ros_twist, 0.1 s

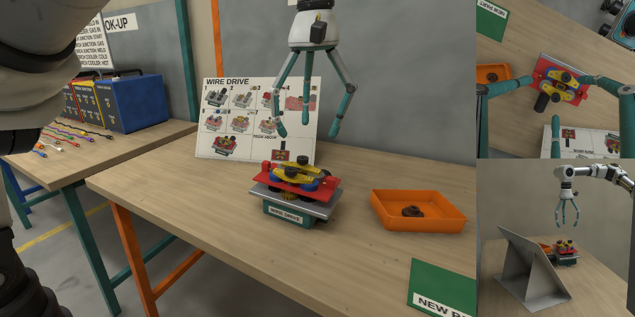R 468 -436 1041, 1 0 -100, 12 99 0, 89, tips 0 -52 199, 44 26 200, -44 25 200. Base. Camera -4 -593 1205, 74 52 -42, 55 -83 -5

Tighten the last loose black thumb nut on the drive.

twist: {linear: {x: -0.090, y: -0.037, z: 0.089}, angular: {x: 0.00, y: 0.00, z: 0.58}}
gripper: {position: 0.090}
thumb: {thumb_x: 0.000, thumb_y: 0.000, thumb_z: 0.000}
index: {index_x: 0.000, index_y: 0.000, index_z: 0.000}
middle: {middle_x: 0.000, middle_y: 0.000, middle_z: 0.000}
cmd_vel: {linear: {x: 0.000, y: 0.000}, angular: {z: 0.00}}
